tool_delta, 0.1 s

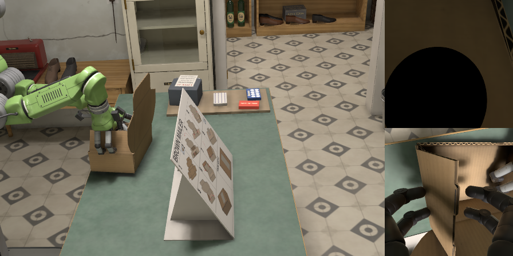R -317 851 1451, 10 98 19, 15 -20 97, 54, tips 18 -39 132, 18 31 131, -18 31 131, -18 -38 132. L -252 931 1628, 73 68 -4, 8 -2 100, 9, tips 19 14 131, 18 -11 129, -18 -10 129, -18 14 131. Base. Camera 949, -3 49 87, 100 6 0

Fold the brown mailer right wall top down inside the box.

R499477493490500501484t500516497i500501499m500500500r500512497 L506500505499498499495t500496498i500500499m500501500r500496498 B500500501
